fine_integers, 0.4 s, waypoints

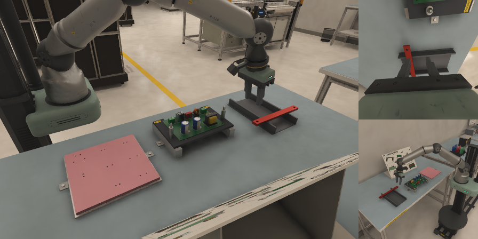R 588 -432 115, 23 0 -97, 0 100 0, 41. Base. Camera 31 -851 460, 43 70 -56, 86 -51 2
58761,-43169,11540,66,29120,14,4051,0,0,0

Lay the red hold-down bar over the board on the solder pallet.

65301,-46846,8605,24,27948,-71,4051,15,-1,0
